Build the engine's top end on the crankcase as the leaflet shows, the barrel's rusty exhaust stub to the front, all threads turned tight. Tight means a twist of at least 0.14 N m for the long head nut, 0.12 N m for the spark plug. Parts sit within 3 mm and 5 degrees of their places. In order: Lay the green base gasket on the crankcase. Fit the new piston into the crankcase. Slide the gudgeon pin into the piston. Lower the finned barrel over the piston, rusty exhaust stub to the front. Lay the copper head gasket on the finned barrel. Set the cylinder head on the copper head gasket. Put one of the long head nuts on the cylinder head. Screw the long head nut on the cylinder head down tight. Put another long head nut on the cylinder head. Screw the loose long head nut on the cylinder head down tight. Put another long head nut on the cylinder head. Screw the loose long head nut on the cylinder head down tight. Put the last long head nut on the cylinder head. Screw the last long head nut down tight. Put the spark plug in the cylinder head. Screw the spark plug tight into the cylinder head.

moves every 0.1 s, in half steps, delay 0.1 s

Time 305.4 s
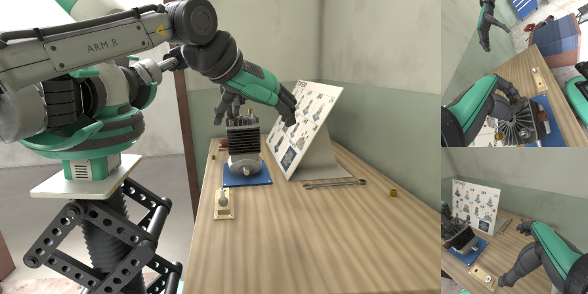C518 R513527369492582557599500514096t515483620i521611621m504611622r487612619l472609599e423507293 L506537438500600501487499599004t516463623i523445624m506442624r490459558l479459552e461489533

L501500496499618502500e572518439
L501500496499618502500
L500500494498618501500e569506417
L500500494498618501500t499487495r500499499
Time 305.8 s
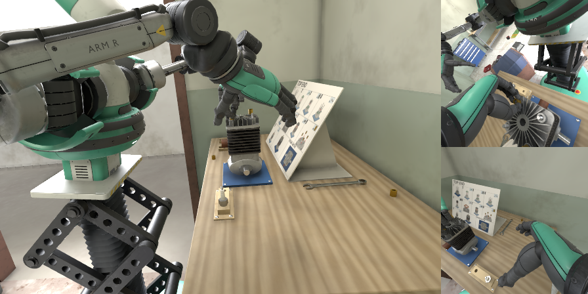C518 R513527369492582557599500514096t515483620i521611621m504611622r487612619l472609599e423508293 L507537438500600500572499570004t516463624i523445625m506442624r490458556l478458551e478494518

L498500494499618502500t499488496e554502409
L498500494499610502500t499491497i499503499m500503498r500499500
L498500494501572502500t500497499i500501499m500501499r500501500
L496500495501530502500t500501500i500499500m500499500
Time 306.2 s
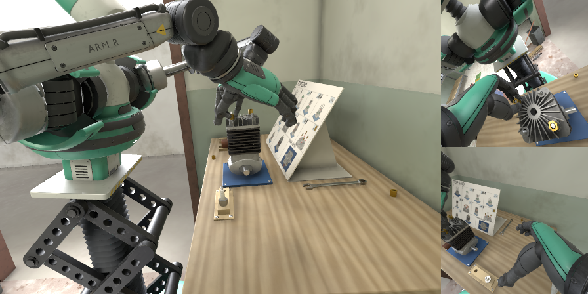C518 R513527369492582557599500514096t515483620i521611621m504611622r487612619l472609599e423507293 L507537437500600500600500506005t517463624i524444625m506442624r490458556l478458551e487495503

Li500499500m500499500
Lt499501500i500499500m500498500
Lt499501500i500498500m500497500
L499498498t499503500i500496500m500496501
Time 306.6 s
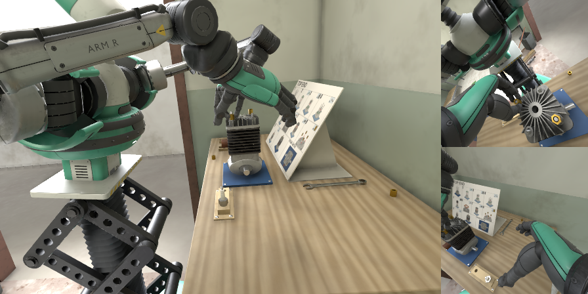C518 R513527369492582557599500514096t515483620i521611621m504611622r487612619l472609599e423507293 L506537437499600500600501503010t517467624i524442625m506440624r490458556l478458551e487495502

Lt499503499m500498500
hold
Lt499501500i500498500m500499500r500501502l500500502
Lt499501501i500498500m500498501r500501506l500501503
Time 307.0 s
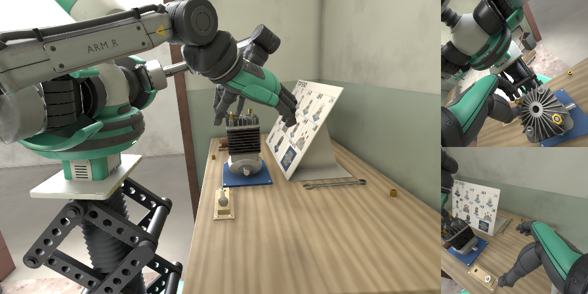C518 R513527369492582557599500514096t515483620i521611621m504611622r487612619l472609599e423507293 L506537437499600500600501503016t516469623i524438625m506438624r490459556l478459552e487495502

Lt499501501r500501505l501503504
Li500498501l501502505
Lr500500502l500500503
Lr500500502l500500503
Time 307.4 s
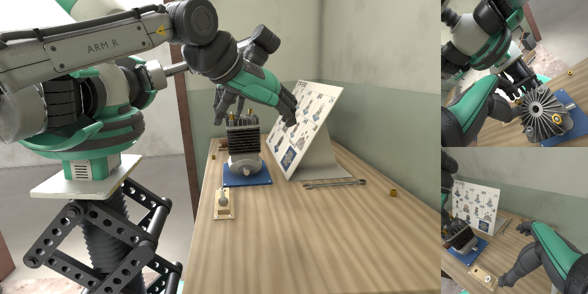C518 R513527369492582557599500514096t515483620i521611621m504611622r487612619l472609599e423507293 L506537437499600500600501503019t515470624i524436626m506436625r490460562l478461557e487495502

Lr500500502
Lr500500502
L500500500500494500500r500500502l501500501
L500500500500460500500r500500502
L498500501499422498500e475496556
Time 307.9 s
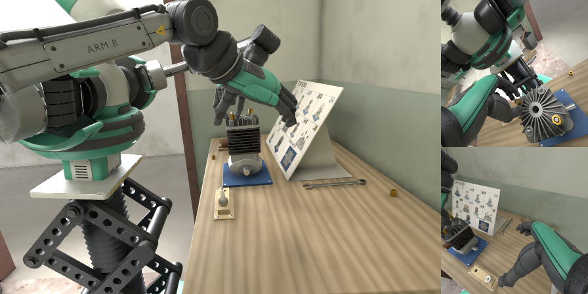C518 R513527369492582557599500514096t515483620i521611621m504611622r487612619l472609599e423507293 L506537437499600500599501514019t515470625i524435626m506436625r490460565l479461559e486495504

L499500502500402500500
L499498502500398500500e454492576
L498498501500398500500
L498498499500398500500e440490572
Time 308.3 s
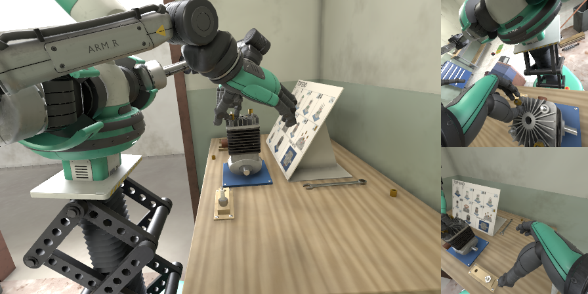C518 R513527369492582557599500514096t515483620i521611621m504611622r487612619l472609599e423508293 L506537437500600501565500576019t515470625i524435626m506436625r490460566l479461559e477494519

L500498500498398499500
L500498500498398499500t500497500i500504500m500502501
L498498501499398498500t500495500i500507500m500504501e437478548
L498498501500406500500t500495500i500507500m500505500
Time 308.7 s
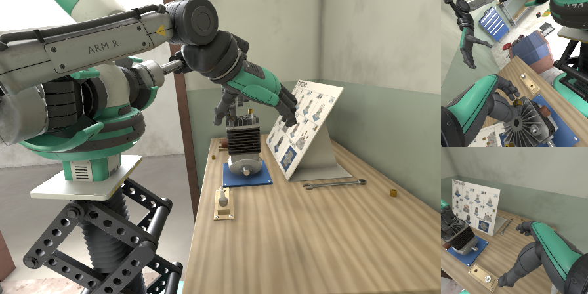C518 R513527369492582557599500514096t515483620i521611621m504611622r487612619l472609599e423508293 L507537437499600500506500600016t515469625i524437626m506437626r490460566l479461559e468493529

L498498499498440499500t500495500m500506500
Lt501495499i499503499m500502499
Lt502486495i499506497m500505497r500500498l500500498
L501500498500508500500t501495500i500501500m500501500r500500501l500500501
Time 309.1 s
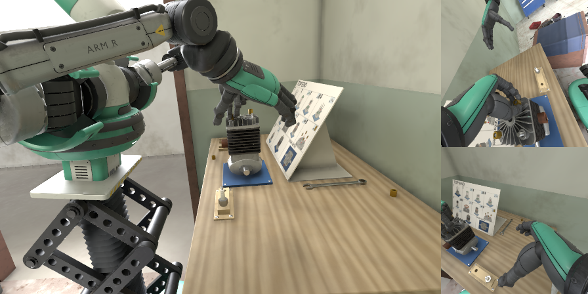C518 R513527369492582557599500514096t515483620i521611621m504611622r487612619l472609599e423508293 L506537437500600499471501596008t515467625i523444625m506442625r490460566l479461559e460489534

L499498498501540502500t500494499i500502500m500502500r500500501l500500501
L499498498501578502500t501486496i499506499m500505499r500499499l500500499e541516475
L501500498500598500500t502480492i498509496m500508496r500500497
L501500498500604500500t501486495i499506498m500505498r500500497l501500497e562514448
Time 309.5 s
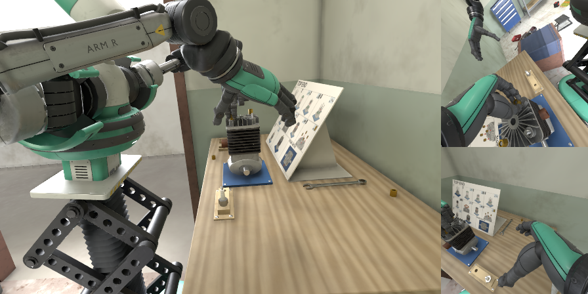C518 R513527369492582557599500514096t515483620i521611621m504611622r487612619l472609599e423508293 L506537437500600500507500600005t516465625i524445625m506444625r490459565l479461559e464491532

L501500496498604501500t499490496i499503498m500503498r500500497l501499497
L499500496498604501500t497493498i499503499m500502499r500500497e564512429
L499500496500604500500t496493498m500501500r500500497l500500498
L499498496500604500500t496491497i499505498m500501499r500500497l500500498e551498420
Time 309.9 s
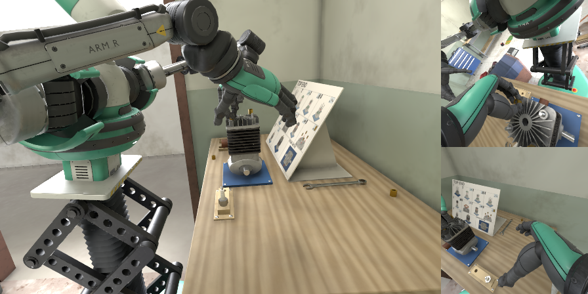C518 R513527369492582557599500514096t515483620i521611621m504611622r487612619l472609599e423508293 L507537437500600500572500569005t517464624i524444625m506445624r490460561l479460555e477494520

L499498496501604502500l500500498
L499498498501596502500t497493498i499504499
L498498499501562502500t499498499i499502499m500501500r500500501l500500501
L498498499500526500500t500501500i499500500m500500501
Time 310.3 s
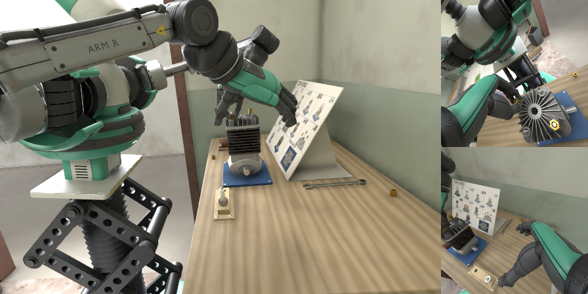C518 R513527369492582557599500514096t515483620i521611621m504611622r487612619l472609599e423508293 L507537437500600500600500506006t517465625i524443626m506445624r490460559l479460553e487495503

L498500501500506500500t500501500i500499500m500499501e502494493
Lt500501500i500499500m500497500
Lt500502500i500498500m500497500
Lt499505500i500494500m500493500r500500501l500500501
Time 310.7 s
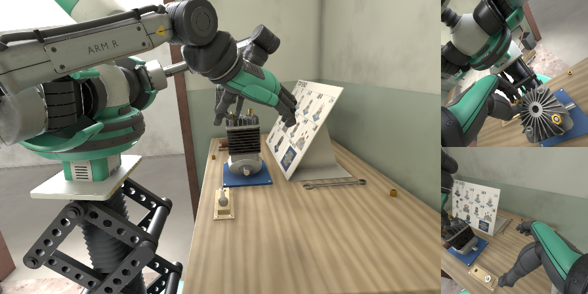C518 R513527369492582557599500514096t515483620i521611621m504611622r487612619l472609599e423508293 L506537437500600500600500503010t517467625i524442626m506443625r490460560l479460554e487495502

Lr500500502l501501502
Lt498502500m500495501l501501503
Lr500500502
Lr500500502l500500502
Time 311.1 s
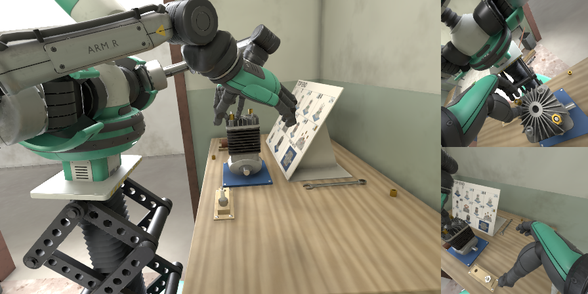C518 R513527369492582557599500514096t515483620i521611621m504611622r487612619l472609599e423508293 L506537437500600500600500503020t516471625i524436626m506437626r490460562l479461557e487495502

Lm500499500r500500502l500500502
Lr500500502
Lr500500502
Ll500500501
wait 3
L500498500500460500500
L500498500500418500500e474498558
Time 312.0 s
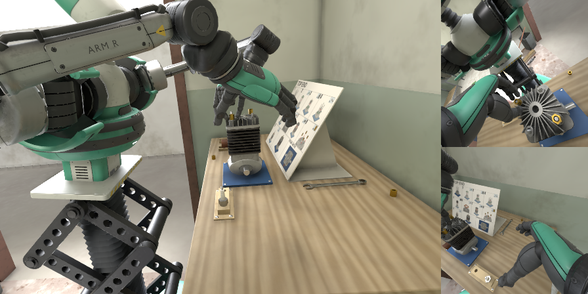C518 R513527369492582557599500514096t515483620i521611621m504611622r487612619l472609599e423508293 L506537437499600500600501503020t515471625i524436626m506436626r490460566l479461560e487495502

L499500502500400500500
L497500503500398500500e453496579
L498500501500398500500
L499498498500398500500e440490572
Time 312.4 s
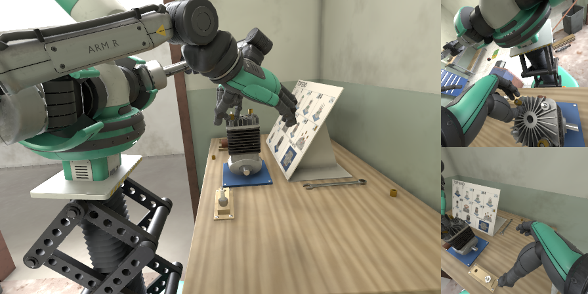C518 R513527369492582557599500514096t515483620i521611621m504611622r487612619l472609599e423508293 L506537437500600500572500569020t515471625i524436626m506436626r490460566l479461560e477494519

L500498500500398500500
L498498501498398499500t500495500i500504500m500503500e432480560
L498498501499398498500t500493500i500507500m500505500
L498498501499404498500m500506500
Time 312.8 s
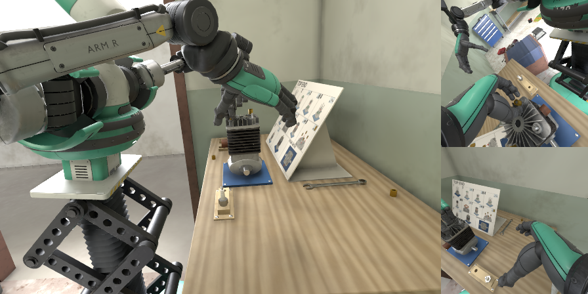C518 R513527369492582557599500514096t515483620i521611621m504611622r487612619l472609599e423507293 L506537437499600501516499599019t515470625i524437626m506436626r490460566l479461560e468492529

L499498498498440499500t500495499i500505499m500506499
L499498498498478499500t501492497i499504498m500502498l500500499
L499500498500496500500t502484494i498506497m500504497r500500497l501500497
L499498498500506500500t502483495
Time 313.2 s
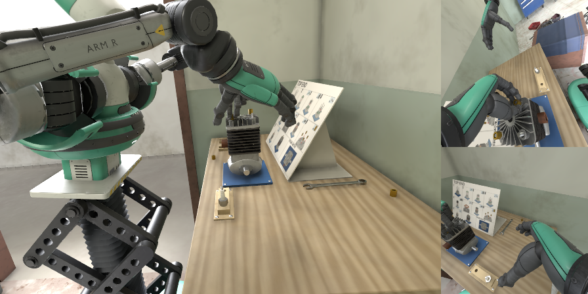C518 R513527369492582557599500514096t515483620i521611621m504611622r487612619l472609599e423507293 L506537437500600500471500596007t514466625i524444625m506443624r490460566l479461559e460489534

L499498498500542500500t503478492i498509497m500506497r500500497l501499497
L501498498500578500500t505472487i498512495m499510495r500500497l501500497e542516473
L501498496500598500500t504474488l500500498
L500498494500604500500t502475490m500510496r500500497l500500498
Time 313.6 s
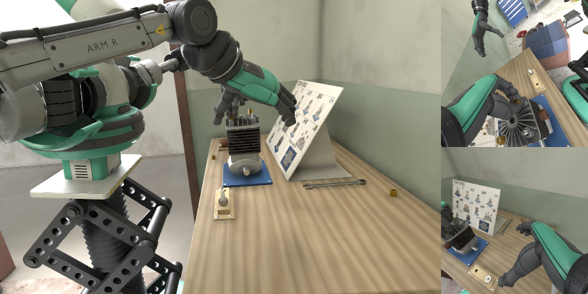C518 R513527369492582557599500514096t515483620i521611621m504611622r487612619l472609599e423507293 L506537438500600500506500600003t517462624i524445624m505444623r491460561l480461555e467492530

L500498494498604501500t499477491i497511496m501508497r499500497l500500498e566512434
L498498494499604502500t497478491m501505498l500499498
L497498497498604501500t493481492i498510497m500502499r500499498l500499498
L495498497500606500500t491486494i499509497m500499500e553504419
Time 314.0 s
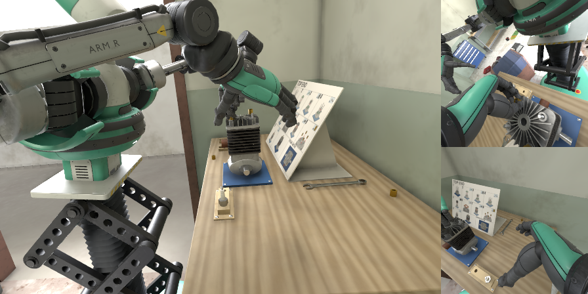C518 R513527369492582557599500514096t515483620i521611621m504611622r487612619l472609599e423508293 L507537437500600500565500576001t522462624i524443625m506448623r490460558l479461553e477494520

L495498497500606500500t488489496i499508498m500497501r500499499l500499499
L495498497501598502500t493494498i499505498e536496425
L495498497499564502500t496498499i499502499m500499500
L496496499t500499500i499500500l500501501
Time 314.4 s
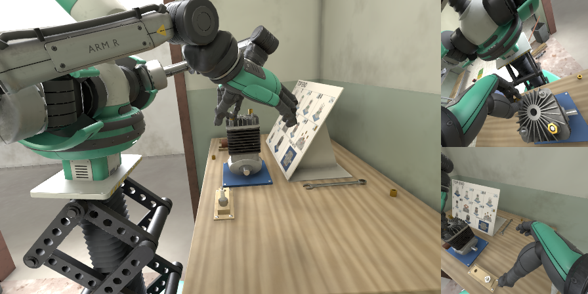C518 R513527369492582557599500514096t515483620i521611621m504611622r487612619l472609599e423507293 L507537437500600500599500515002t522462624i525442626m505448622r490459557l478459552e486494504

Lt503500500i499499500
L498498499500502500500t502500499i500498500m500499500
Lt502500499i500497500m500498500
Lt500504499i500494500m500493501r500501502l501500501
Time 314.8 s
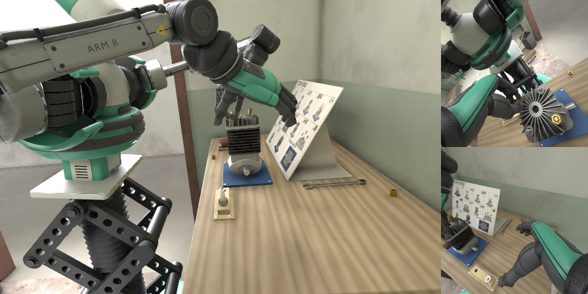C518 R513527369492582557599500514096t515483620i521611621m504611622r487612619l472609599e423508293 L506537437500600500600500503007t521465624i524440626m505446623r490459557l478460552e487494502

Lt496505500m501492502
Lt494505500i500498499m501493502r500501505l501501505
Lm501496501
Lr500501503
